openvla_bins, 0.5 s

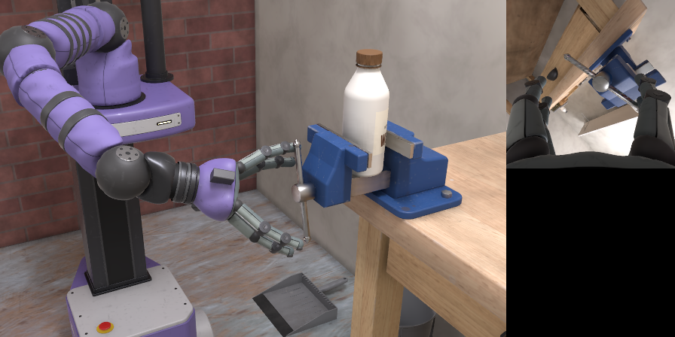R 57 48 874, 95 17 26, 4 -90 43, 126, tips 18 -74 147, 18 74 147, -18 83 142, -18 -74 147. Camera 1331, -1 -91 -41

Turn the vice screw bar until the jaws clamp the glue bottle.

142 147 90 121 138 151 255 128 128 128 128 128 128 128 120 133 128 128 128
